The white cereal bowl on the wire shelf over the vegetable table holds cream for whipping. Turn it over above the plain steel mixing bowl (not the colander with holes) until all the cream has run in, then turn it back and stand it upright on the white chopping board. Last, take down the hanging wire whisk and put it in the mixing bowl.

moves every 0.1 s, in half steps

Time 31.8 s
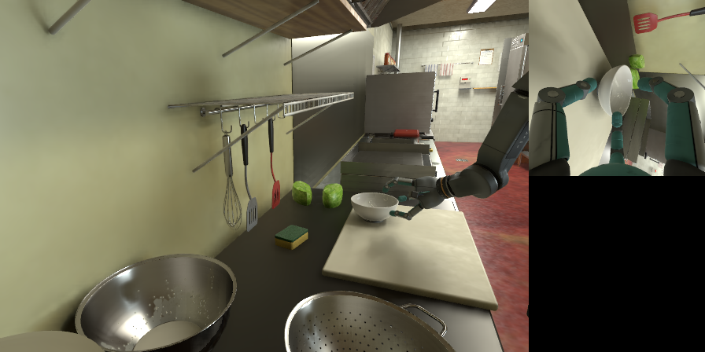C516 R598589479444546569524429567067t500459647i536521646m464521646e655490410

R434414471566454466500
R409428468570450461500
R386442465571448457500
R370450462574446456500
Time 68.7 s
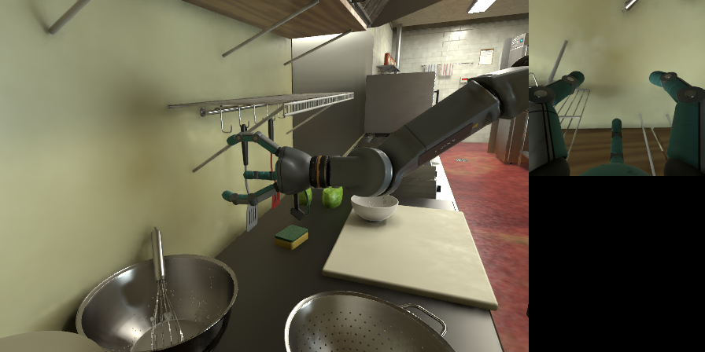C516 R486541401405503532470460414103t500440647i552530646m448530647e616504381

hold
hold
hold
hold
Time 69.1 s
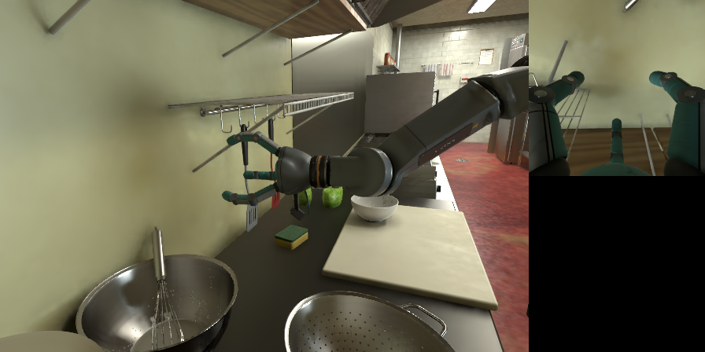C516 R486541401405503532470460414103t500440647i552530646m448530647e616504381

hold
hold
hold
hold
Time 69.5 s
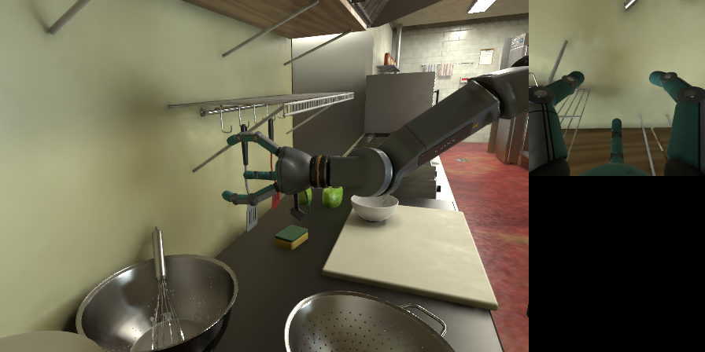C516 R486541401405503532470460414103t500440647i552530646m448530647e616504381

hold
hold
hold
hold
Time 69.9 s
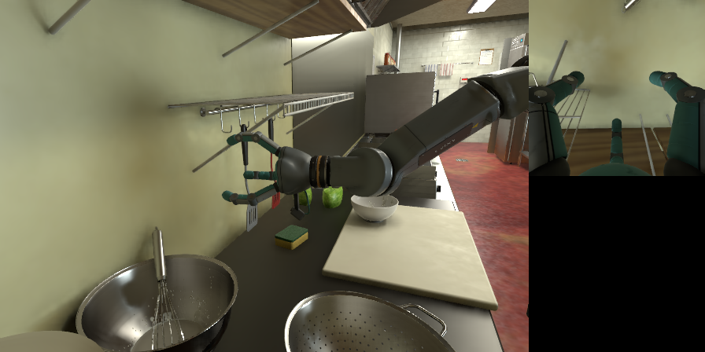C516 R486541401405503532470460414103t500440647i552530646m448530647e616504381

done
